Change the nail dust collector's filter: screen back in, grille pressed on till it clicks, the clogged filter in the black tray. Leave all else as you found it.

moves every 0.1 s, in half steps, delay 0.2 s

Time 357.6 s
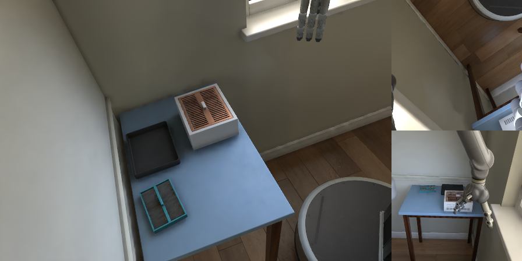C547 R585638488500600500460500408152t500408676i530590678m500590678r470590678e613489437

hold
Ri500503499r500503499
Ri500513494r500513494
Ri500520490r500520490
Ri500527483r500527483
Ri500521485r500521485
Ri500513490r500513490
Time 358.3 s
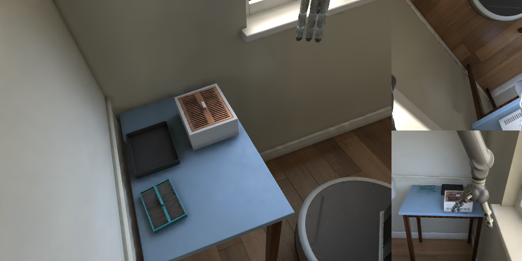C547 R585638488500600500460500408152t500408676i530606671m500590678r470606671e613489437

Ri500507494r500507494
hold
Rt500501500i500501499m500499500r500501499
R492502491500510500500t500509500m500491500
R475508478500524500500t500512500m500488500
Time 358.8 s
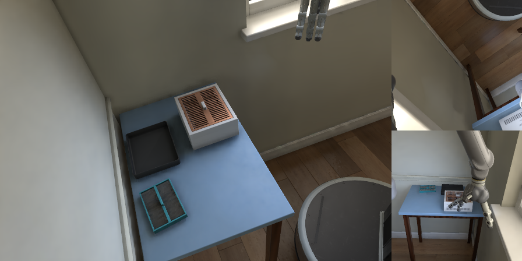C547 R585638488500600500460500408152t500407676i530624657m500590678r470624657e613489437

R459512465500536500500t500511499m500489499
R451514456500544500500t500509499m500490499
R448514451500548500500t500507500m500489500
R448514451500552500500t500507500m500488500
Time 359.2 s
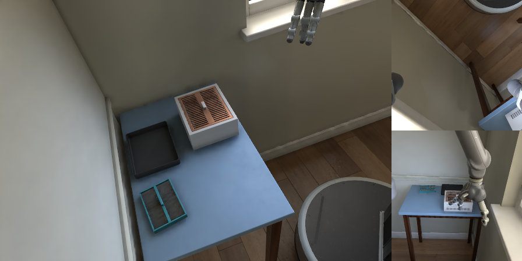C547 R580640484500600500445500416135t500419676i530625657m500578678r470625657e608489436

R446516452500552500500t500507500m500488500
R445516450500550500500t500507500m500488500
R445516450500550500500t500508500m500488500
R446516449500552500500t500508499m500488500
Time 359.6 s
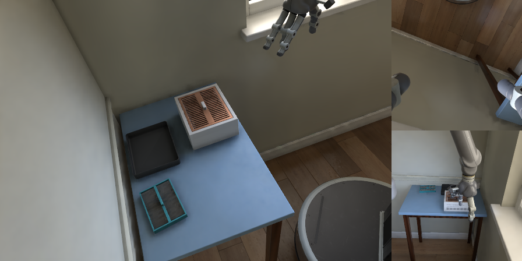C547 R568643473500600500417500444113t500427676i530625657m500563678r470625657e597489431

R448516451500550500500t500509500m500488500
R446514452500550500500t500509500m500488500
R445516450500550500500t500510500m500488500
R445516450500550500500t500510500m500488500
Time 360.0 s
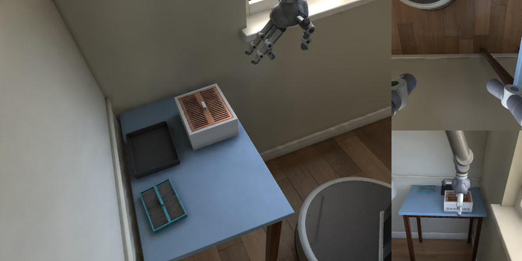C547 R556647462500600500402500481089t500436676i530625657m500549678r470625657e584491425

R445516450501550502500t500510500m500495500
R446516452501550502500t500511500m500495500
R448516451500552500500t500511500
R446514449500552500500t500512500m500497500
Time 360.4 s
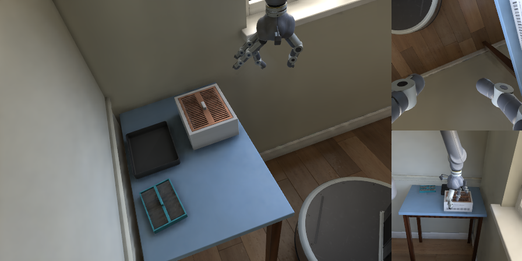C547 R543650451500600500402500521065t500447676i530625657m500536678r470625657e572493416

R446516449500550500500t500512500
R445516450501550502500t500503499i500499501m500493498r500499501
R446516452500550500500t500510497i500494505m500482495r500494505
R446514452498550501500t500504499i500499500m500497499r500499500
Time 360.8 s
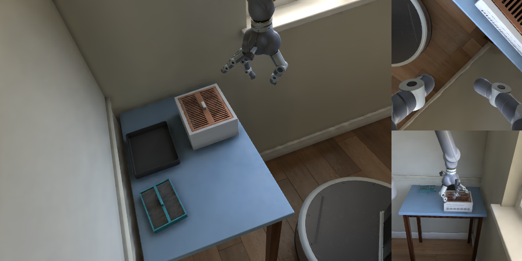C547 R531654440501600500419500558049t500460676i530625657m500533678r470625657e562497405

R448516451501550502500t500510498i500496503m500493498r500496503e462526441
R450516454501548502500t500500501i500504497m500511503r500504497e465528437
R456512460500540500500
R467510469500530500500
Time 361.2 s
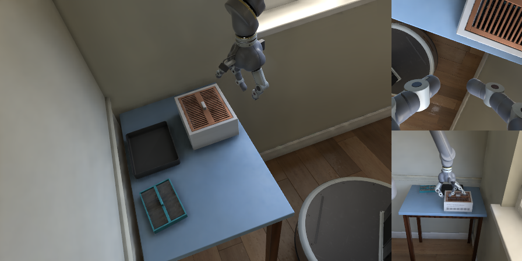C547 R519657429500600500448500586033t500467674i530621659m500523676r470621659e553503393

R479506483501518502500t500498501
hold
hold
R501498502498500501500
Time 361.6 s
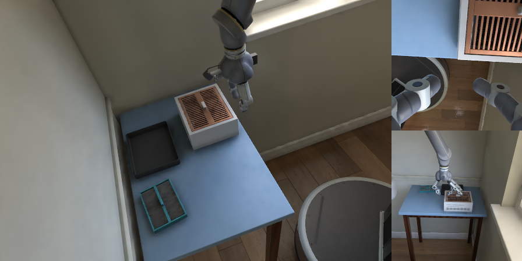C547 R511660422501600500471500596042t500466675i530625657m500532678r470625657e548508383

R500500500
B501500500
B510500500
B524500500
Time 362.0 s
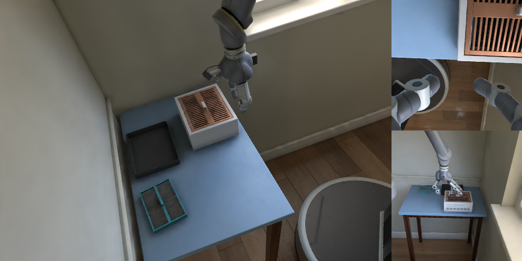C547 R511660422500600500471500596043t500465676i530625657m500532678r470625657e548507384

B538500500
B548500500
B553500500
B553500501
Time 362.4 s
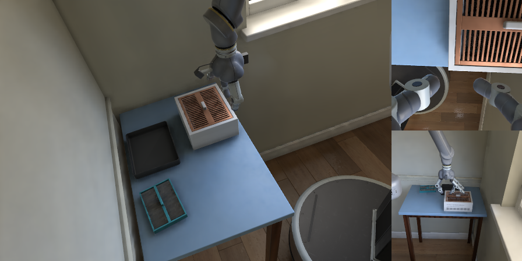C547 R502660426500600500471500596043t500465676i530625657m500532678r470625657e539507388

B549500501
B540500500
B528500500
hold
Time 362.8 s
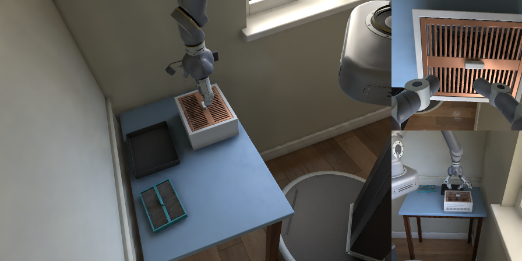C547 R480660435500600500471500596043t500465676i530625657m500532678r470625657e518507397

hold
hold
hold
hold
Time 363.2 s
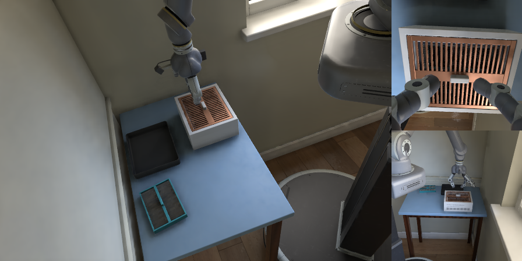C547 R474660438500600500471500596043t500465676i530625657m500532678r470625657e511508400

hold
hold
hold
hold
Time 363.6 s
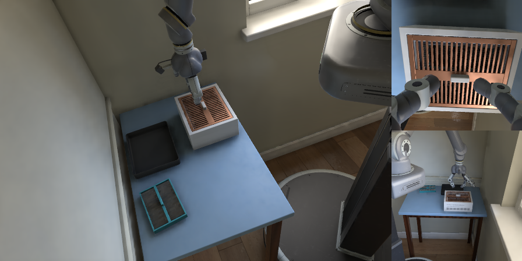C547 R474660438500600500471500596043t500465676i530625657m500532678r470625657e511507400

R509520506
R518542512
R523558516
R522560514500498500500
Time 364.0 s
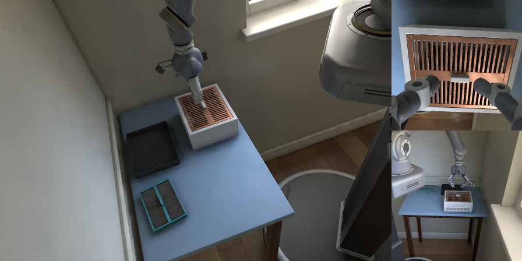C547 R475662438500600500471500596043t500465676i530625657m500532678r470625657e511508401

R516548509
R505534504
R501516502
hold
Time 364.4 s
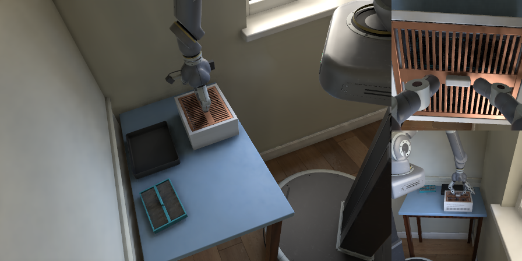C547 R479674441501600500470500595043t500465676i530625657m500532678r470625657e507516408

hold
Rt500504500m500496500
Rt500505500
Rm500495500
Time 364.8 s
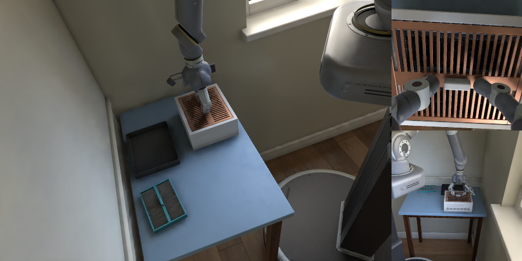C547 R479676441500600500470500595043t500465676i530625657m500532678r470625657e506517409

Rt500505500m500495500
R501504502t500505500m500501500
Rt500505500m500501500
Rt500506500
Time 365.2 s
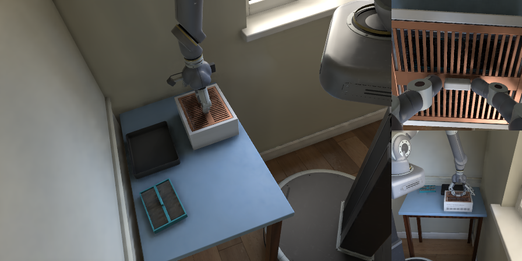C547 R479676441500600500470500595037t500469676i530625657m500529678r470625657e506517409

Rt500506500
Rt500506499
Rt500507499
Rt500507499
R499504503t500502499
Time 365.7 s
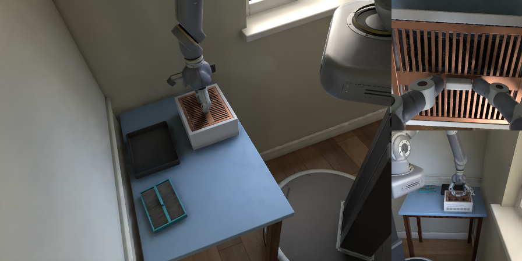C547 R479676441500600499470501595035t500472676i530625657m500530678r470625657e507517409

Rt500510497i500498502m500485496r500498502
Rt500520492i500495505m500470489r500495505
Rt500527488i500491508m500461482r500491508
Ri500492507m500463483r500492507
Rt500527489i500492506m500462483r500492506
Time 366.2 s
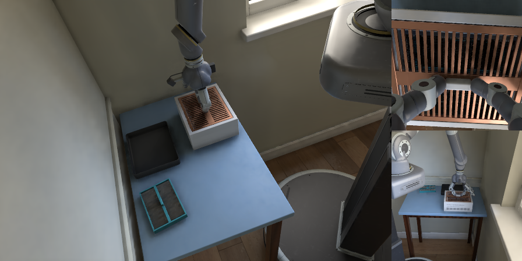C547 R479676441500600499470501595030t500474676i530621660m500527677r470621660e506517409

Ri500492506r500492506
hold
hold
R499500503
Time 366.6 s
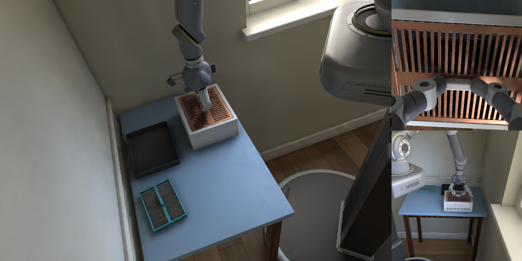C547 R479676441500600499470501595029t500475675i530609670m500527677r470609670e506517409

R499496503i500499501r500499501
R499494503
R499488503
R501476502
R502472499500504500500
R503468483500518500500
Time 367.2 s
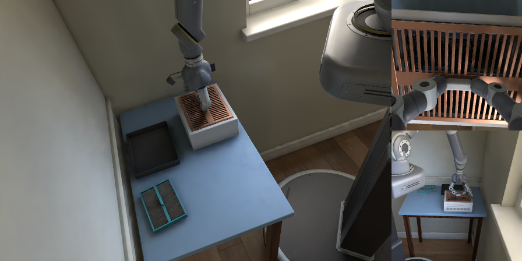C547 R479674441500600500470500595029t500475675i530608670m500528677r470608670e507516409

R506470467500532500500
R508478451500544500500
R510488443502552499500
R510494440502554499500
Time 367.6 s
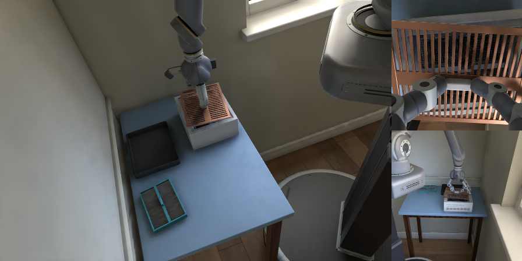C547 R480667436499600500487500599029t500475675i530608670m500528677r470608670e509511403

R512496439500552500500
R512498439500552500500
R512498439500552500500
R512500439499552498500
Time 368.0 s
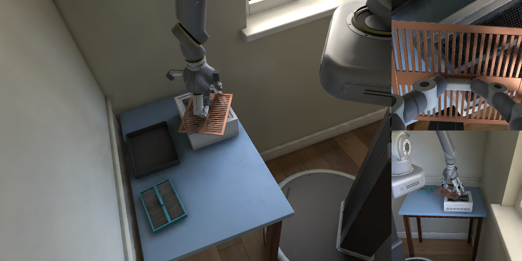C547 R483666423500600500529500596029t500475675i530608670m500528677r470608670e510509389

R512500439499552498500
R511500442500552500500
R512500439500552500500
R512500439500552500500
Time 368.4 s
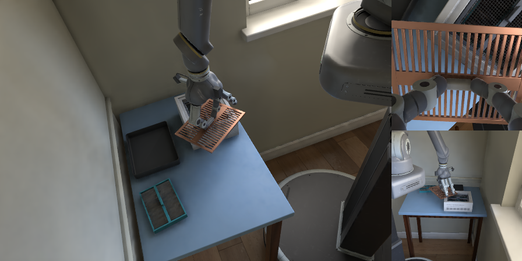C547 R485666409500600500565500576029t500475675i530608670m500528677r470608670e512509375

R510500440500550500500
R511504444500546500500
R510512450500540500500
R507532467500524500500
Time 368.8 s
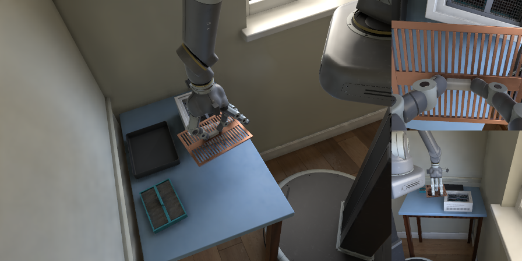C547 R488666395500600500590500544029t500475675i530608670m500528677r470608670e517510360

R503556483e475546488
R501578494
R501590497
R501584497
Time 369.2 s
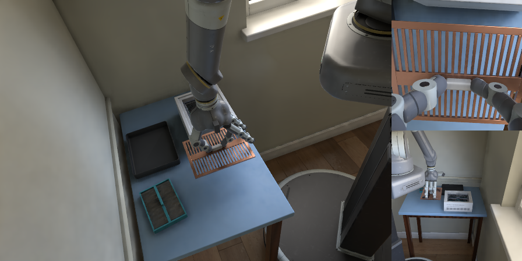C547 R489676389500600500595500530029t500475675i530608670m500528677r470608670e516516353

R502568499
R500548500
R500532500
R500516500
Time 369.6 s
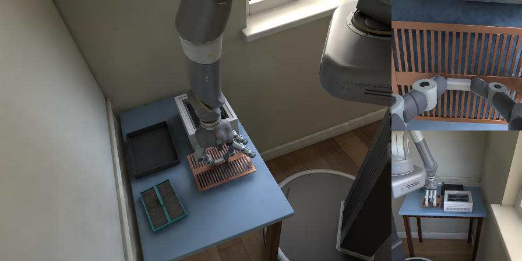C547 R489693389501600500595499530029t500475675i530608670m500528677r470608670e507531355

hold
hold
R500500500500502500500t500520493m500470489
Rt500507498m500489497
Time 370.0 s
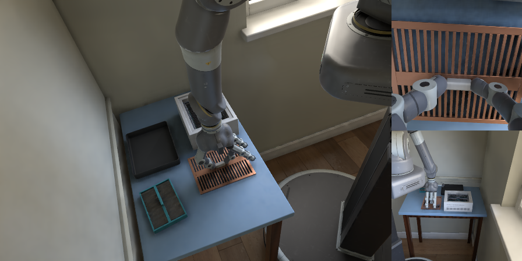C547 R489696389500600500595500531029t500475675i530608670m500528677r470608670e505535356

Rt500499500m500501500
Rt500498500m500502500
Rt500497500m500503500
Rt500496500m500503500
Rt500492500i500508494m500504500r500508494
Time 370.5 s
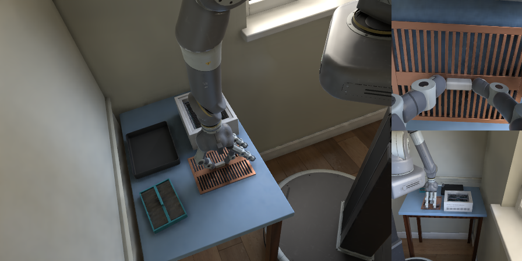C547 R489696388500600500595500530032t500474676i530608670m500530678r470608670e505535355

Rt500491500i500509494r500509494
Rt500492500i500509493r500509493
Rt500496500i500508493m500502500r500508493
Rt500500501i500509492m500499500r500509492
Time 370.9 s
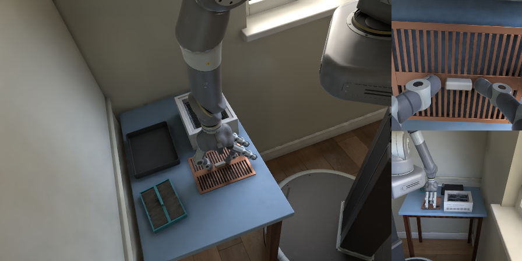C547 R489696388500600500595500530045t500466676i530616665m500534678r470616665e505535355

Rt500504499i500508493m500495499r500508493
R500498500t500509498i500504497m500487497r500504497
Rt500514497i500497502m500481495r500497502
R500494500t500498501i500505496m500504502r500505496
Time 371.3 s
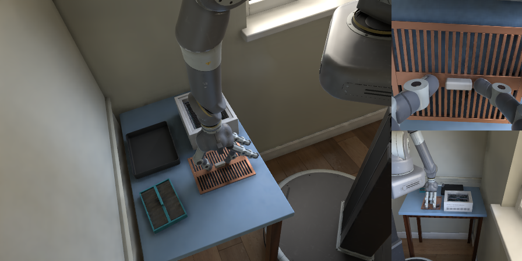C547 R489696388500600500595500530042t500465676i530620661m500531677r470620661e505535355

R500478500m500509503
R501458502t500494501m500510502
R500440507t500497500m500504500
R497430514t500499500m500500499
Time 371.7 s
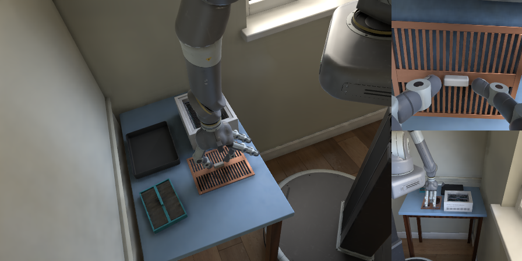C547 R489693388500600500596500530041t500467676i530623658m500531678r470623658e506533355

R493428533m500498500
R491436554m500499500
R487452574
R483466586
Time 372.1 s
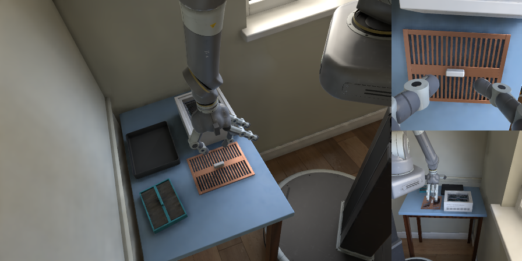C547 R488677394499600500595501530045t500465676i530624657m500533678r470624657e511520358

R482480592
R483492593
R483498596e475520548
R483500593e476522550
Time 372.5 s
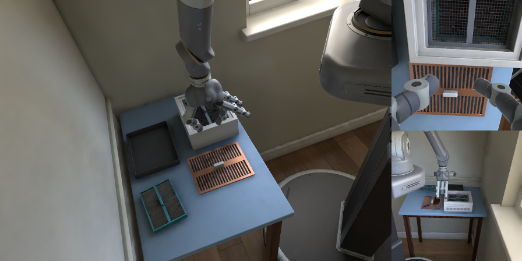C547 R484671413500600500595500530045t500465676i530624657m500533678r470624657e510516368

R485500585
R485500578
R488500561
R493500543
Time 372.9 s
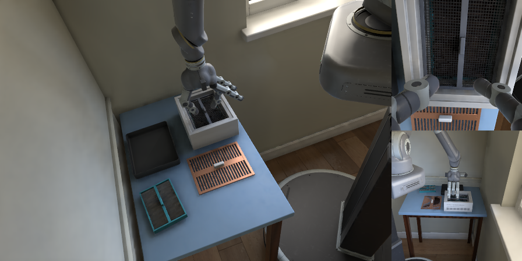C547 R481671433500600499595500530045t500465676i530624657m500533678r470624657e504520379

R496498522
hold
R500500500
hold
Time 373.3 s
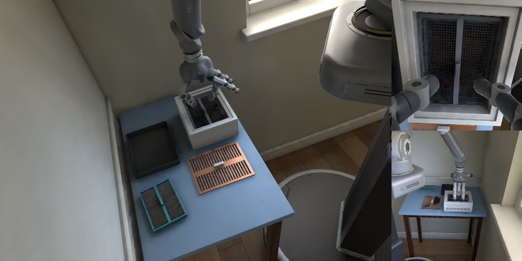C547 R479670441500600499595500530045t500465676i530624657m500533678r470624657e502523386

Rt500504500m500496500
Rt500512500m500489500
Rt500506499i500498501m500490498r500498501
Rt500502500i500500499m500498500r500500499
Rt500502500i500501499m500498500r500501499
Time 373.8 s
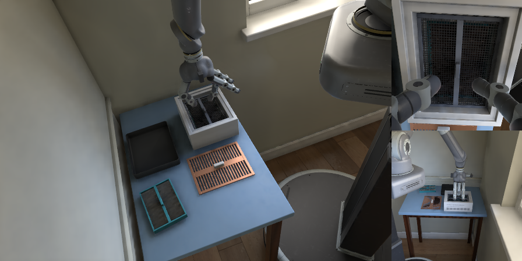C547 R479671441500600500596500530037t500469676i530624657m500529678r470624657e502523386

Rt500511497i500498502m500484495r500498502
Rt500502500i500501500m500498500r500501500
Rt500504499i500500501m500495499r500500501
R500502500t500511497i500494505m500486495r500494505
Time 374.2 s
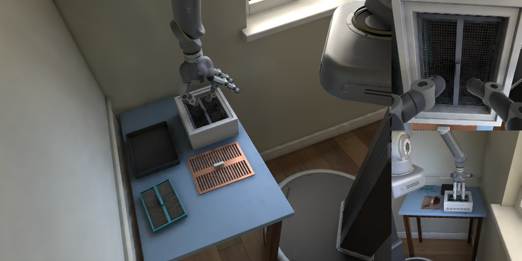C547 R479671441500600500596500530022t500475675i530624657m500520677r470624657e502523386

R500514500t500501500i500500499m500499500r500500499
R501528502t500497502i500503498m500508503r500503498
R501536502
R499536503
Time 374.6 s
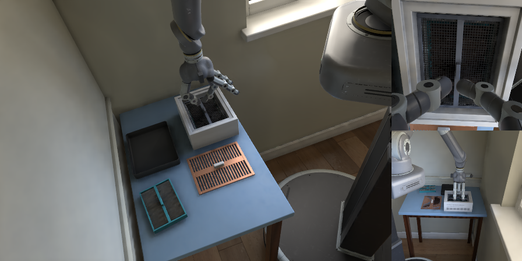C547 R479672441500600500596500530003t500482673i530620661m500509673r470620661e502524386

R501530502m500503501
R500520500
R500510500
hold
